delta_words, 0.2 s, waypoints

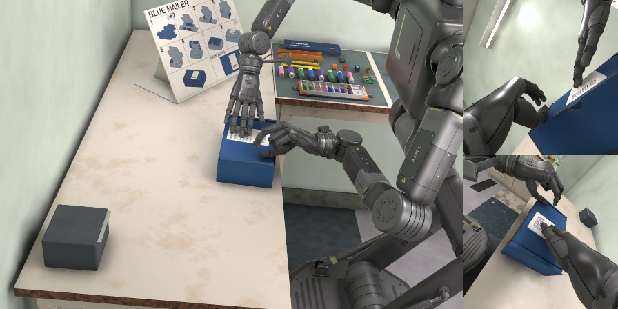R 119 814 1416, 0 100 3, -14 2 -99, 30, tips 56 104 74, 27 143 97, 10 155 100, -19 144 98, -40 124 84. L 147 780 1224, -83 52 -18, 54 84 -3, 17, tips 15 -32 124, 24 -64 125, 6 -64 125, -10 -40 66, -21 -39 60. Base. Camera 1694, 5 55 83, 100 -9 0

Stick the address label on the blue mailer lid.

R left 3 down 6 away 5 tipaway 2 cw 2 tipright 1 close 15t500500501i500500500m485486514r500499502l500500501 L right 1 down 7 tipright 1 open 25t502525502i500501500m500500500r500500500l500500500 B500500500
